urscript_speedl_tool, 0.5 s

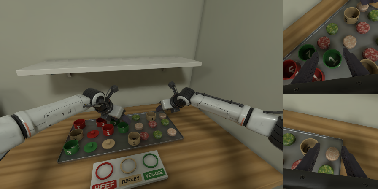R 129 387 642, -22 66 71, 95 0 30, 60. L -104 393 537, 27 79 55, 90 0 -44, 69. Base. Camera 466, 0 41 91, 100 0 0

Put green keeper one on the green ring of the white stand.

speedl(in_tool([0.009, 0.018, 0.024, -0.02, 0.03, 0.02]), a=5) # right
rq_move(135) # right
speedl(in_tool([0.000, 0.000, 0.000, 0.00, 0.00, 0.00]), a=5) # left
rq_move(117) # left
set_base([0.000, 0.000, 0.000])
